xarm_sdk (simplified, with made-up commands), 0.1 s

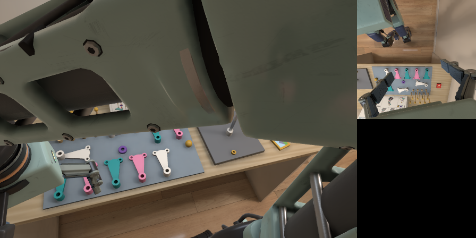R 264 245 333, 2 -3 -100, -5 100 -3, 138. Base. Camera 62 152 770, 52 -37 -77, -47 -88 10
arm.set_servo_cartesian([264.5, 244.5, 332.9, -178.4, 1.3, -177.0])
arm.set_gripper_position(850)
base.move(0.0, 0.0, 0.0)

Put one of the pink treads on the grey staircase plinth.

arm.set_servo_cartesian([278.0, 241.2, 324.9, -176.0, 2.1, -172.9])
base.move(-0.1, 0.0, 0.0)
